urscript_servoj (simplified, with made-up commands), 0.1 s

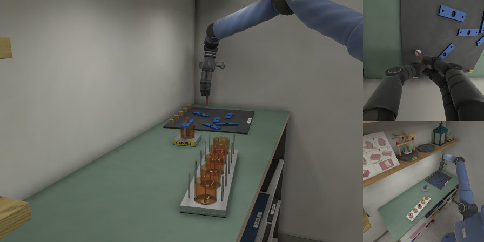R joints 17 116 -83 51 -32 73 16, 121 -1193 105, 23 18 -96, 62 73 28, 0, tips 0 -4 175, 15 6 177, -15 4 177. Torso joints 528. Base. Camera 1080 323 415, -46 -85 -25, -88 47 0
servoj([0.2884, 2.0268, -1.4481, 0.8842, -0.5540, 1.2775, 0.2775])
rq_move(255)
set_thumb([0.000, -0.004, 0.175])
set_index([0.015, 0.006, 0.177])
set_middle([-0.015, 0.004, 0.177])
set_torso([0.528])
set_base([0.000, 0.000, 0.0000])

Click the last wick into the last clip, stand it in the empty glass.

servoj([0.2768, 2.0347, -1.4422, 0.8795, -0.5540, 1.2924, 0.2779])
set_thumb([0.000, 0.011, 0.166])
set_index([0.015, -0.008, 0.170])
set_middle([-0.015, -0.007, 0.171])
set_base([0.000, 0.000, -0.0001])
